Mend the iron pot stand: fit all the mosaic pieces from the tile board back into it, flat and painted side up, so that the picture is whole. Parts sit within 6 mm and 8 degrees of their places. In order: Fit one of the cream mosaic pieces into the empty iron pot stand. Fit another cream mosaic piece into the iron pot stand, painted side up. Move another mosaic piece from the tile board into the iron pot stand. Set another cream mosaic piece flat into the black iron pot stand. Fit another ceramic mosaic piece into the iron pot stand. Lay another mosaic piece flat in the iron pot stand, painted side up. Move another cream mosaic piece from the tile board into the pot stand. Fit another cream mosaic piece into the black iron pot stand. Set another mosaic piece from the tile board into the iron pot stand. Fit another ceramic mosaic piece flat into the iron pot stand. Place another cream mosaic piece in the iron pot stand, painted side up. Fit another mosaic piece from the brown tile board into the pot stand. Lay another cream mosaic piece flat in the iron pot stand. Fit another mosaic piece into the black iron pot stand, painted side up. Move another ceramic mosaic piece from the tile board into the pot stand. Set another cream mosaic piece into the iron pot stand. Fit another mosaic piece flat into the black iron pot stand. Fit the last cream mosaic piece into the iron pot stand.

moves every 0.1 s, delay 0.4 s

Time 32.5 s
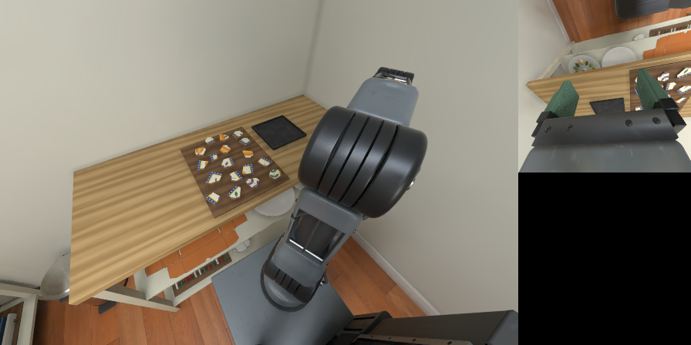C550 R575600353500600499414500450094e527537285

hold
B496500500
B487500500
B474500500
B461500499
B450500499
B442500499
B437500499
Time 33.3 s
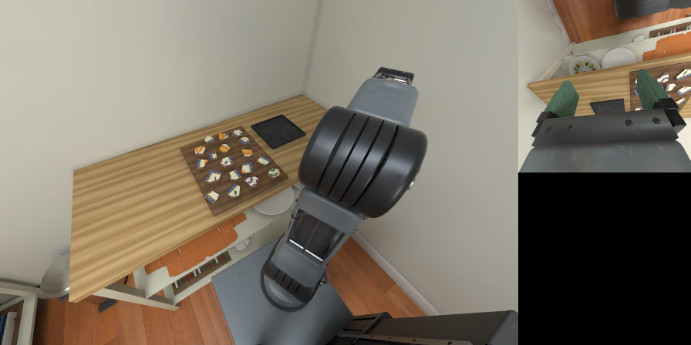C550 R575600353500600499414500450094e528537284

B435500499
B436500499
B441500499
B447500499
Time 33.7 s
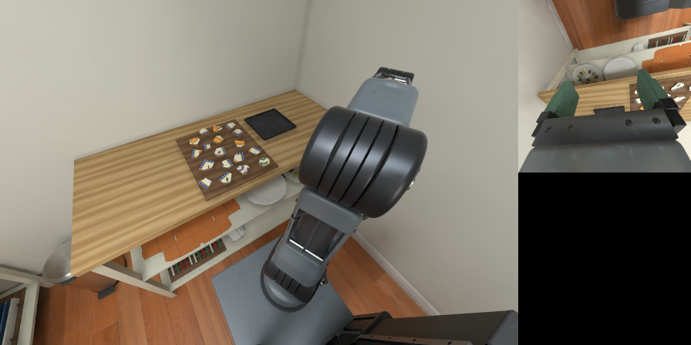C550 R575600353500600499414500450094e526537288

B456500500
B468500500
B481500500
B494500499
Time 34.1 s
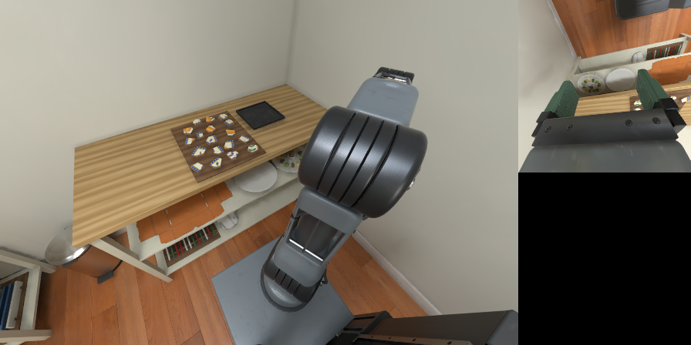C550 R574600354500600500414500450094e527537285

B500500494
B501500487
B500500477
B500500469
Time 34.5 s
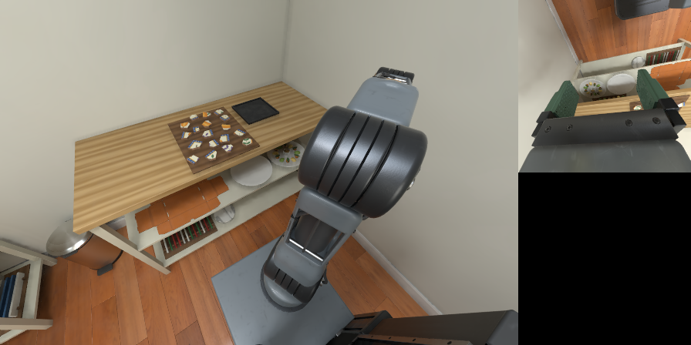C550 R574600354500600500414500450094e527537285

B500500461
R501500500 B500500455
B500500448
B500500442
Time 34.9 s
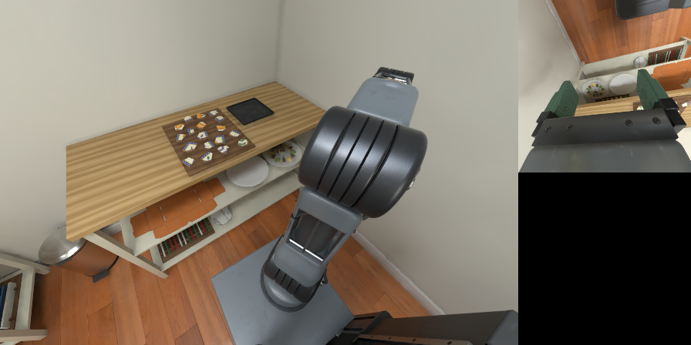C550 R574600353500600500414500450094e527537285

B500500436
B500500431
B500500426
B500500422
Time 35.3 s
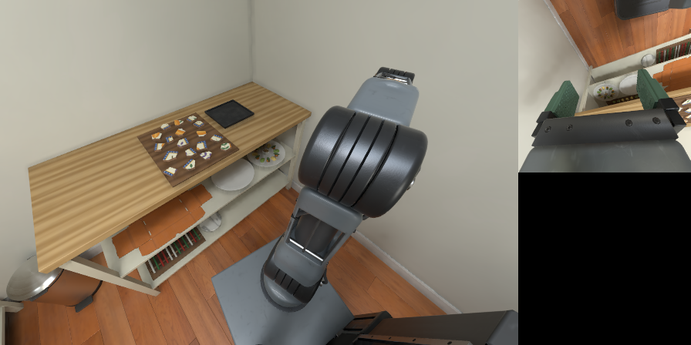C550 R575600353500600499414500450094e527537285

R500500499 B500500419
B500500417
B500500415
B500500414
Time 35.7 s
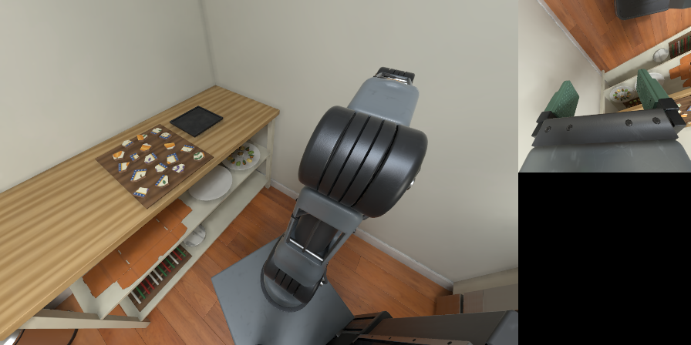C550 R575600353500600499414500450094e527537285

B500500414
B500500415
B500500416
B500500418
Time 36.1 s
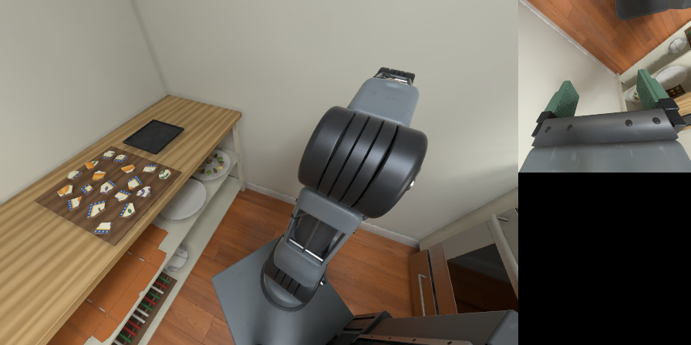C550 R575600353500600499414500450094e527537285

B500500422
B500500426
B500500431
B500500437
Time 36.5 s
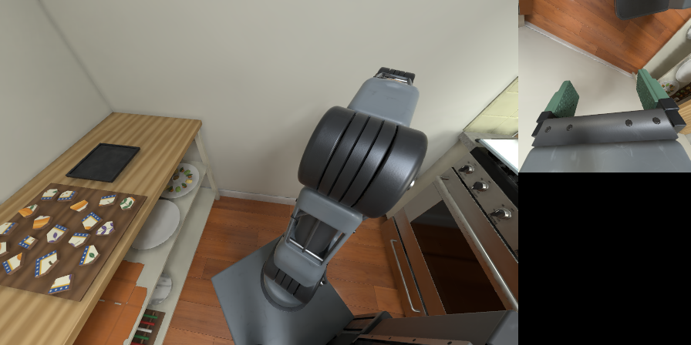C550 R575600353500600499414500450094e527537285

B500500443
B500500449
B500500455
R500500501 B500500463
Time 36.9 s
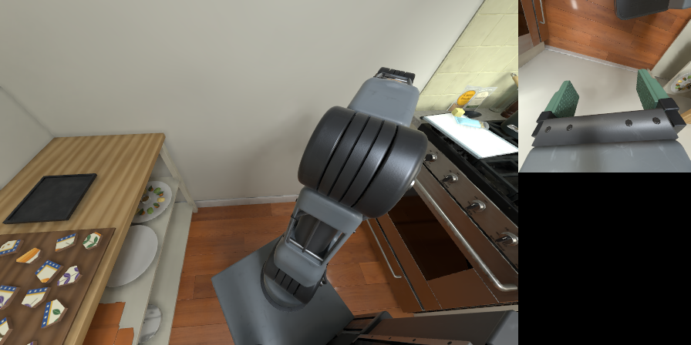C550 R575600353500600499414500450094e527537285

B500500470
B500500479
R499500500 B500500487
hold
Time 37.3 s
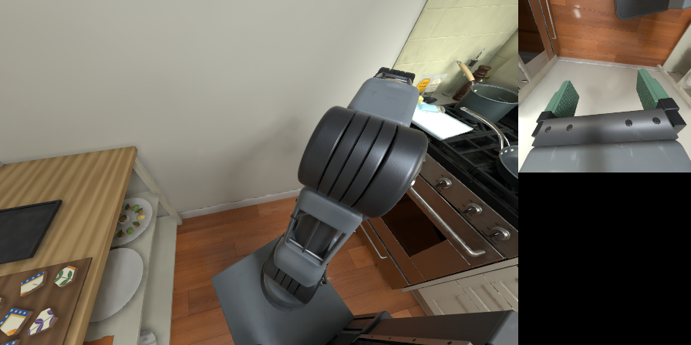C550 R575600353500600500414500450094e527537285

B502500503
B506500511
B512500520
R499500501 B517500529
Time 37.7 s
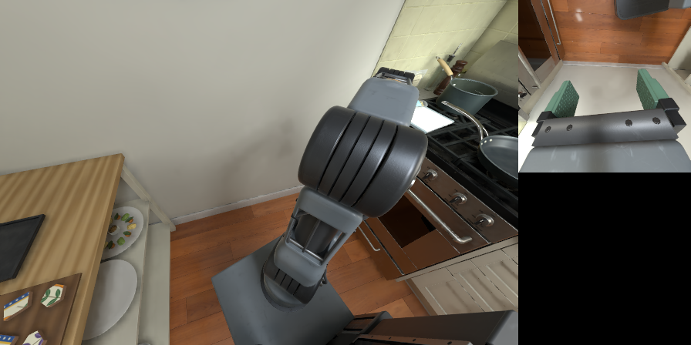C550 R575600353500600500414500450094e527537285

B521501537
B525501544
B529501550
R499500501 B533502555
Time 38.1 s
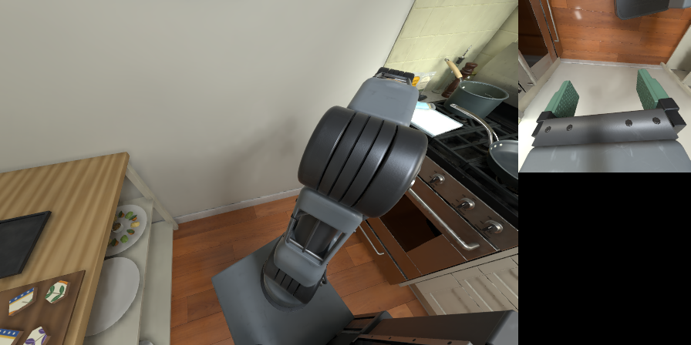C550 R575600353500600500414500450094e528537284

B537502562
B540503567
B543503571
B545503576
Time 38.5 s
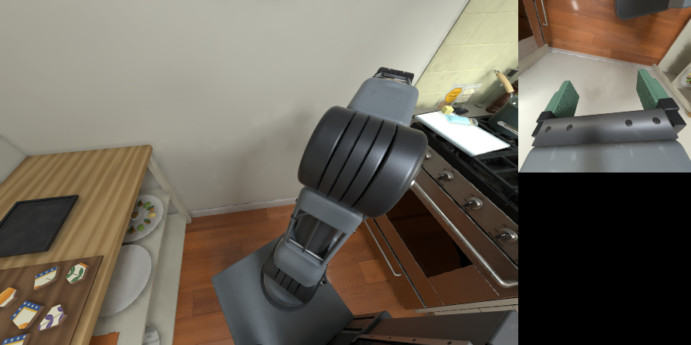C550 R574600354500600500414500450094e527537285

B547503577
R499500500 B549504581
B550504584
B551504585
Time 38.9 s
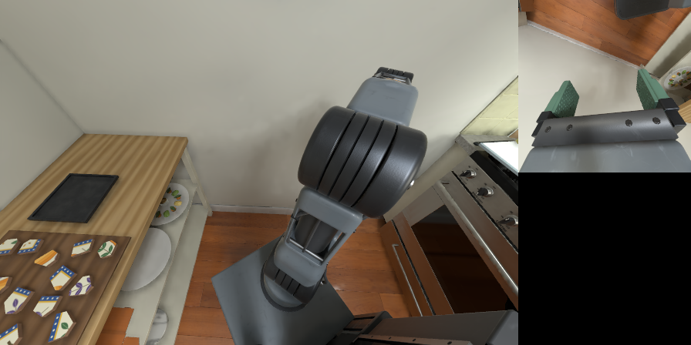C550 R574600354500600500414500450094e529537283

B551504584
B551504584
B550504583
B548504581
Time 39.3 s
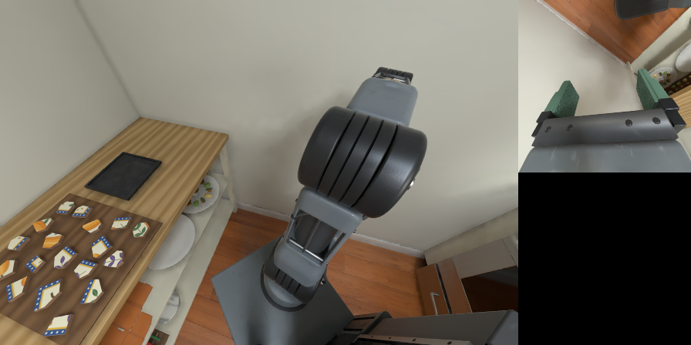C550 R574600354500600499414499450094e529537282

B547504578
B545504574
B543504570
B539503565
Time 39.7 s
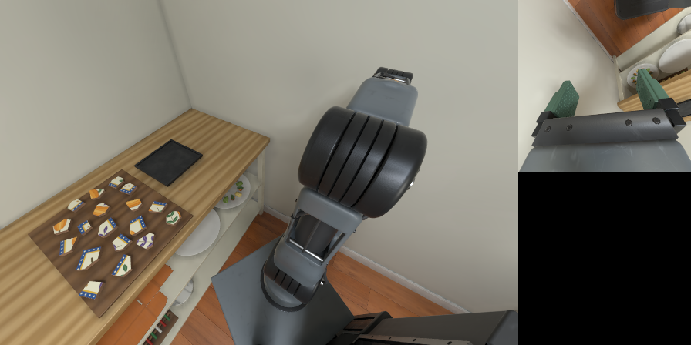C550 R574600354500600499414500450094e527537285

B536503558
B532503552
B529502546
B524502538
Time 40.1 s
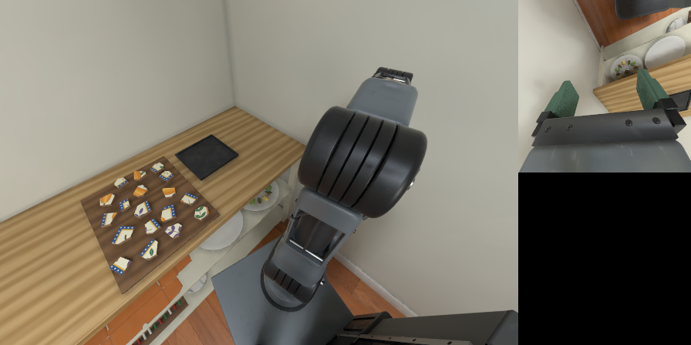C550 R574600354500600499414500450094e527537285

R501499499 B520502531
B515501525
R501500499 B511501517
B506501510
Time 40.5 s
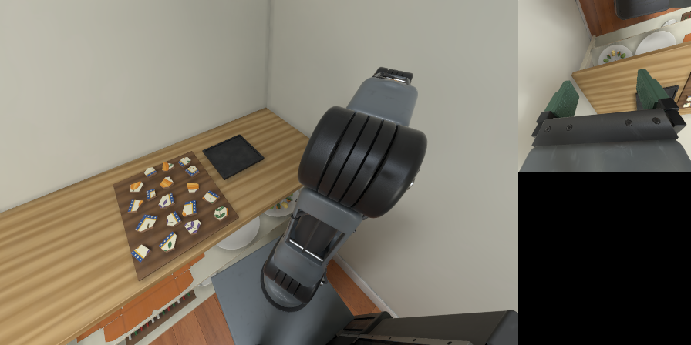C550 R574600354500600499414500450094e527537285

hold
hold
hold
hold
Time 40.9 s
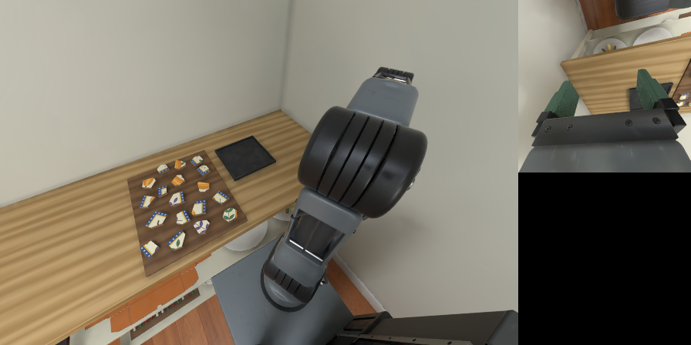C550 R574600353500600499414500450094e527537285

R494500499500502500500 B500500500
R486500498499504499500
R473500496498508499500
R462500495497512499500
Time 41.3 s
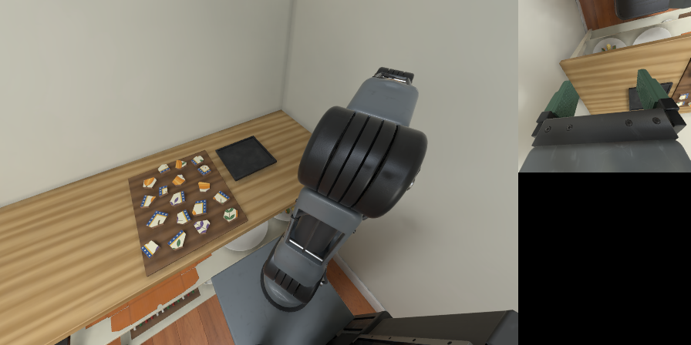C550 R574600353500600499414500450094e527537285

R454500493497514499500
R450500492497515499500
R447499492496515500500
R447499492496515500500
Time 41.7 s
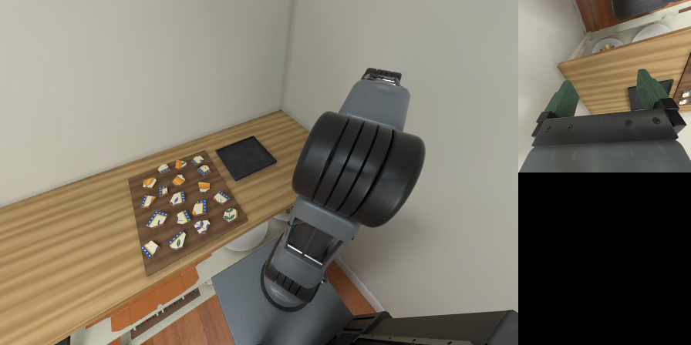C550 R566600352501600498410500457094e525537282

R447500493496515500500
R445500492496515500500
R444500492496515501500
R444500492497516501500
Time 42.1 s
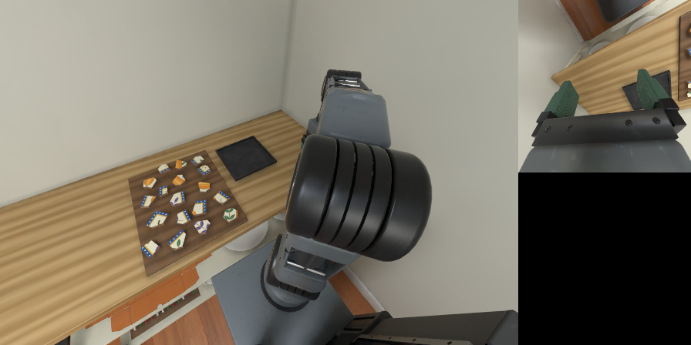C550 R545600349502600492403500478094e521537274

R443500493496516501500
R443500493496515502500
R442500494496515502500
R441500493496515502500
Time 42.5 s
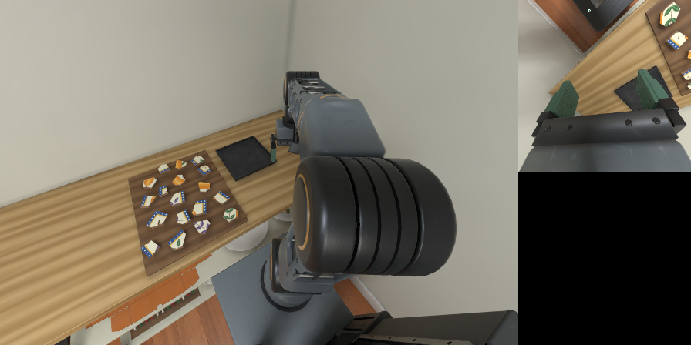C550 R522600346500599487400500500094e522537269

R440500494496515502500
R439500495496516502500
R439499496496516503500
R438499496496515503500
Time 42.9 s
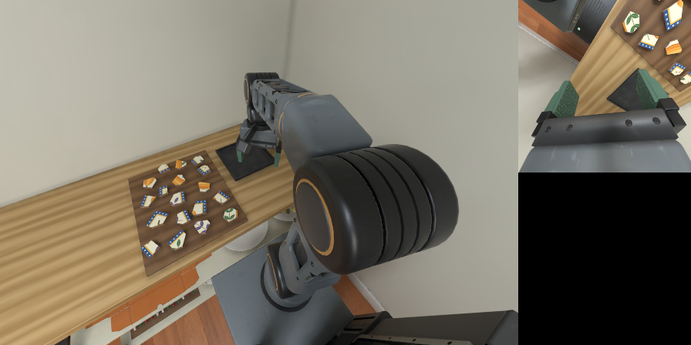C550 R498600343496598482402500522094e524537271

R438500496497515503500
R438500497497515503500
R437500498497516503500
R437500499497516503500
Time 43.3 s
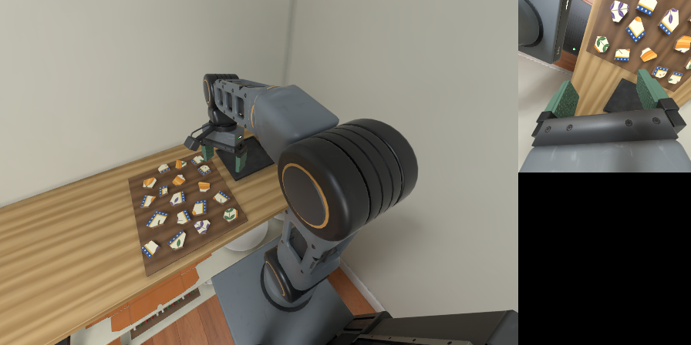C550 R470600340489597478411501546094e520537281

R436502500497516504500
R437506501497515504500
R443514501497514504500
R451521501498512503500
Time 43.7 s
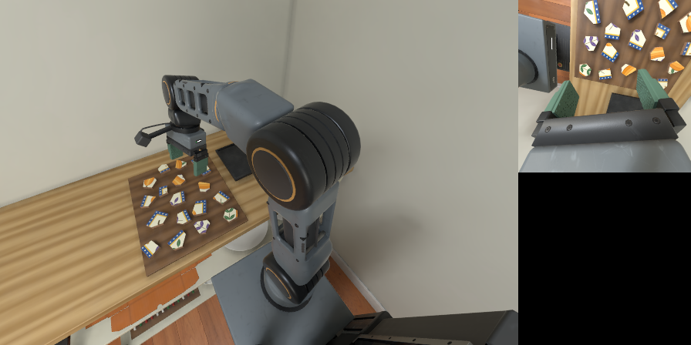C550 R447600339483596478422501562094e513538287

R464520502499509503500
R477516502499505502500
R490509502
R497504501500501501500
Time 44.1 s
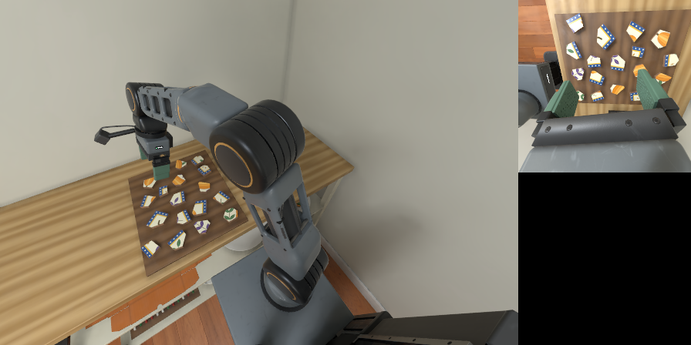C550 R421605339474594479438501579094e498543297

hold
R500500500
R500498500500499500500
R500489498500495500500
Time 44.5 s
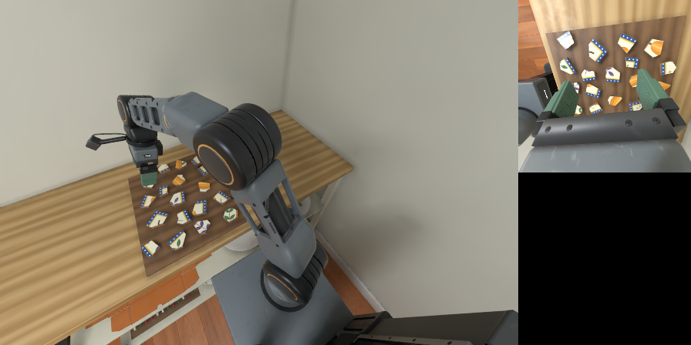C550 R415609340471593479442500581094e494545299

R501481495500489500500
R503482491499479501500
R505489488499470501500
R507496488499464501500
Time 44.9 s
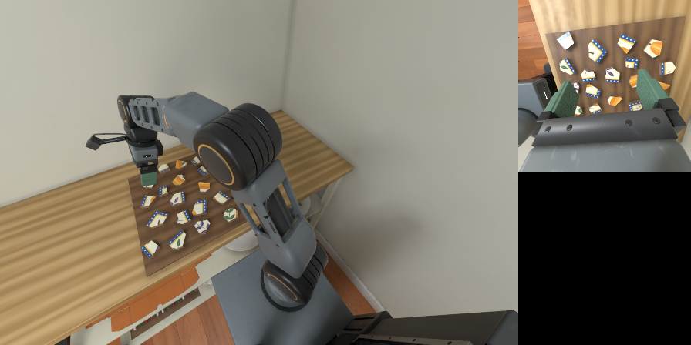C550 R415609340471593479441500581094e494545299

R510499488498460501500
R514500492497460500500
R516500495498460500500
R517500499498460500500
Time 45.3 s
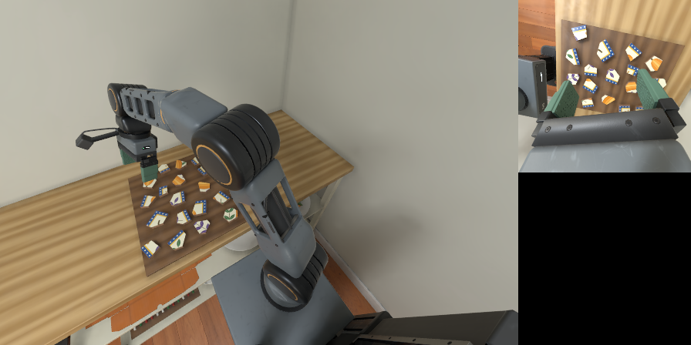C550 R416602336479593469417500556094e494546299

R517500503498460500500
R517500508498460499500
R518500511498460499500
R517500516498460499500
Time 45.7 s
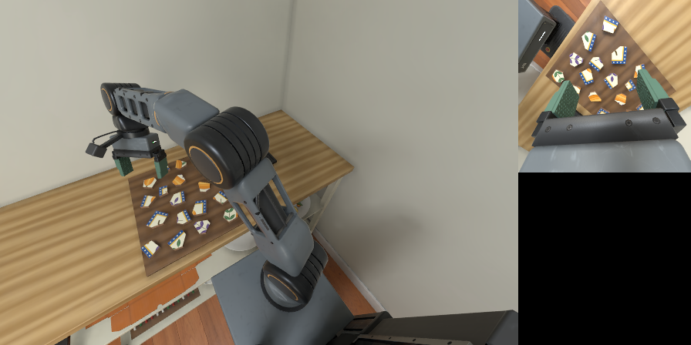C550 R422602332500592460400500501094e490548302

R515500520498459498500
R511500524499459498500
R509500527499460498500
R506500531500460498500
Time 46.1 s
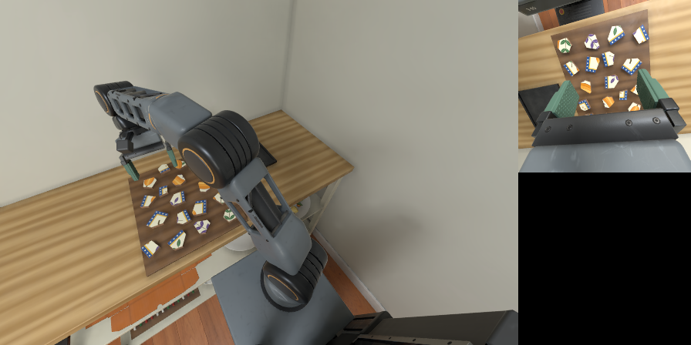C550 R430602336524590464417500445094e486551304

R502500534500460498500
R497500535500460497500
R493500536501460498500
R489500534501464498500
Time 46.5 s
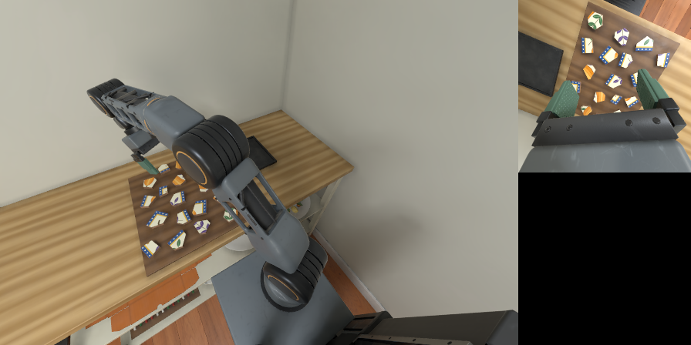C550 R434602347542589482462500408094e482555306

R488500529501469498500
R489501521501477499500
R492500513501486500500
R496499506501493500500
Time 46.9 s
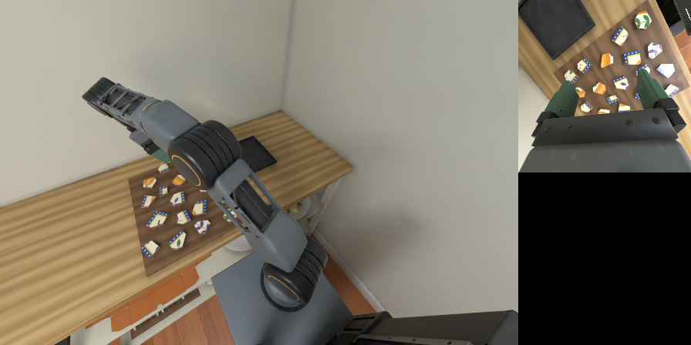C550 R433602362548587509519500402094e478558308

hold
hold
hold
R499502494499502502482
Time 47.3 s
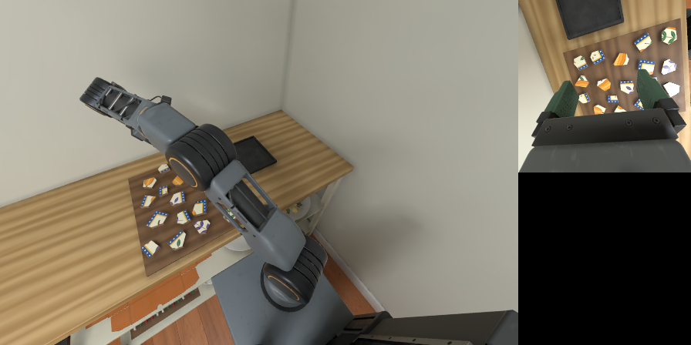C550 R429602370545586523547500411094e475561310

R498504487498505503500
R495508476498509506500
R492515467497513508500
R490523461496515510500
